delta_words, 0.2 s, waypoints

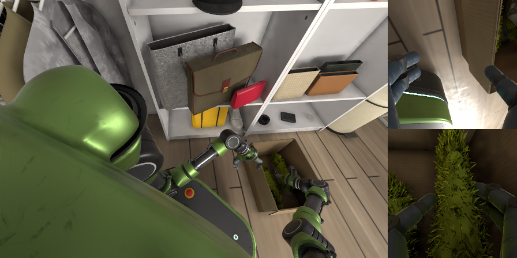R 575 909 266, 16 72 67, 96 -27 5, 44, tips 0 -29 145, 12 30 146, -12 34 146. L 279 721 231, 26 94 -21, 94 -30 -18, 85, tips 0 52 145, 12 -50 147, -12 -50 147. Camera 1016, 0 84 54, 100 0 0

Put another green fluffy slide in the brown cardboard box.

R down 1 tipaway 0 close 1t500499500i500501500m500501500 L right 0 open 1t500500500i500500500m500500500
